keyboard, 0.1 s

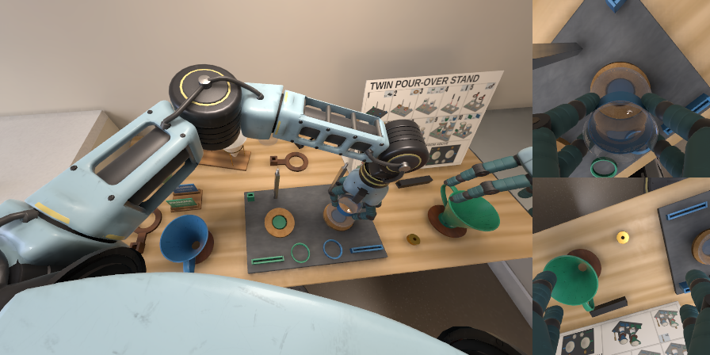R 430 315 160, 0 100 0, -98 0 20, 112, tips 19 -66 131, 19 66 131, -19 66 131, -19 -66 131. L 217 450 203, 0 100 -1, 77 -1 -63, 35, tips 19 25 130, 19 -26 131, -19 -28 131, -19 28 131. Base. Head 12 57. Camera 1335, 0 84 54, 100 0 0

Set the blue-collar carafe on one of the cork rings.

L> f2 x15
